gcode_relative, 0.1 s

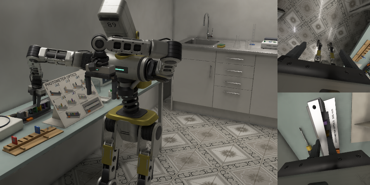R 13 -690 884, 0 -16 -99, 2 99 -16, 23. L 449 126 1215, 0 0 -100, 0 -100 0, 110. Base. Camera 1479 831 1639, -84 -44 -32, -46 89 0

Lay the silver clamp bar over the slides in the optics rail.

T1 G91 G1 X0.5 Y0.1 Z-0.7 A1.9 B-0.2 C0.1 S13.2
